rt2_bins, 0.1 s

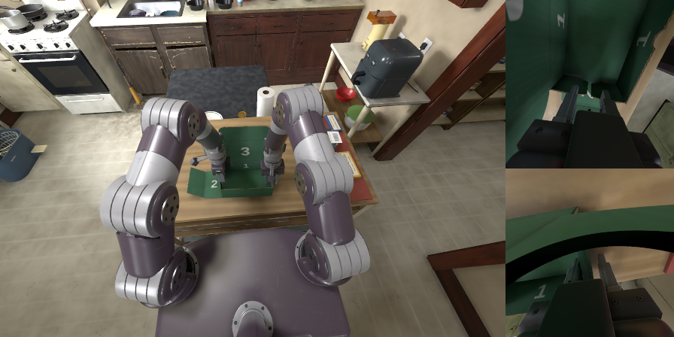R 414 -135 947, -12 -3 -99, -4 -100 4, 32. L 445 83 989, 1 0 -100, -100 4 -1, 43. Base. Head -6 58. Camera 9 -8 1714, 53 -5 -85, -10 -99 0

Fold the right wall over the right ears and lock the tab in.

0 128 128 128 128 128 128 169 128 128 128 128 128 128 136 128 128 128 128 128
